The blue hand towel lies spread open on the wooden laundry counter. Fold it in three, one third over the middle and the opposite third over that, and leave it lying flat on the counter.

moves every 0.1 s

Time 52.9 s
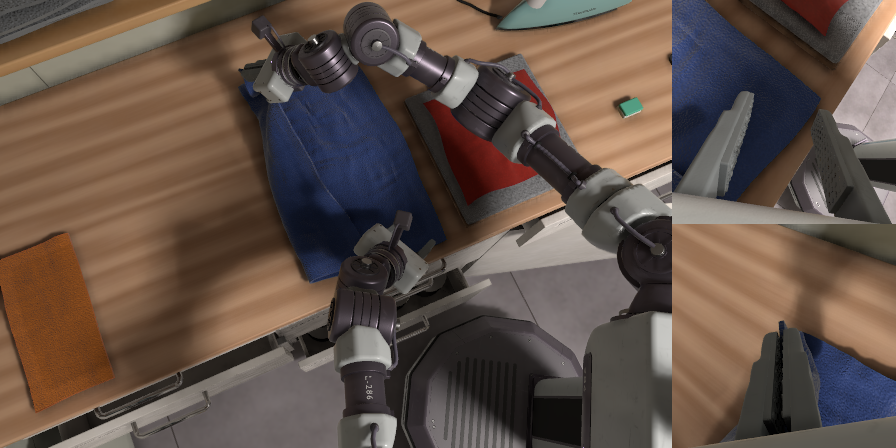C575 R458751392435568533545500589003e563724361 L536763319548570553574500433050e509691220

R507526513500515500500
R510530514500513500500
R513527515501512500500
R517523514501510500500
R518518512501507500500e512511501
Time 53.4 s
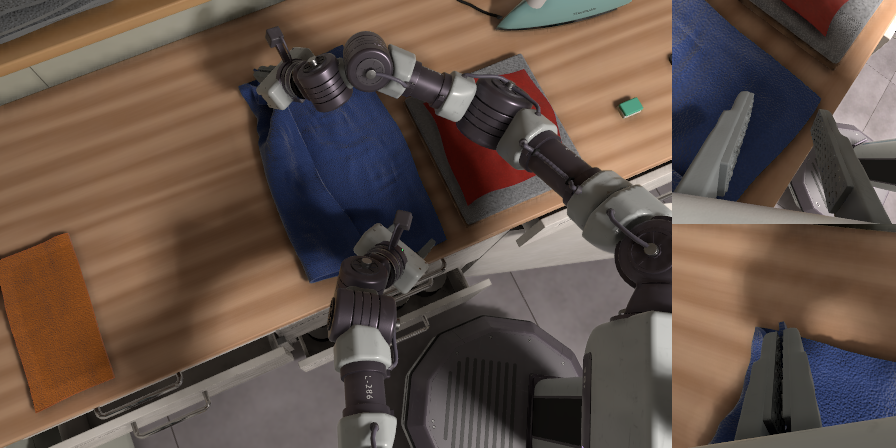C575 R463765400444568547564500577003e567731360 L536763319548570553574500433050e509691220

R517513510500504500500e511509502
R513507506
R507502502500501500500
hold
R501499499
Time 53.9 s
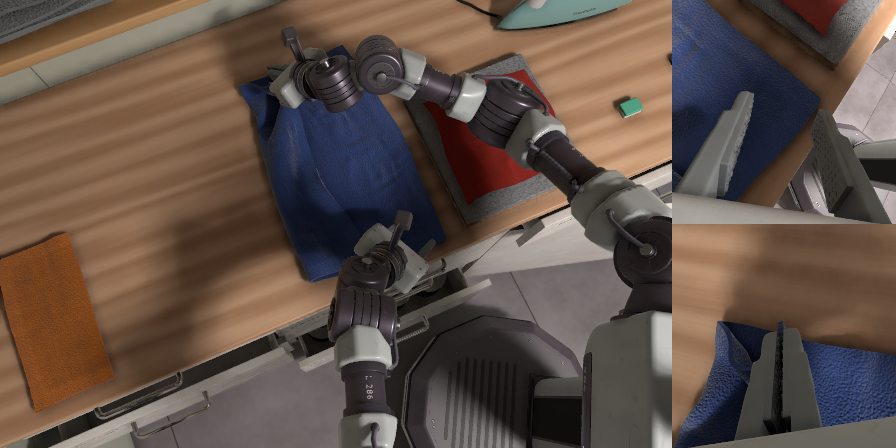C575 R469769403446568549567500574003e571733361 L537763319548570553574500433050e509691220

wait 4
R502499499
hold
hold
R501498499
hold
R500493498
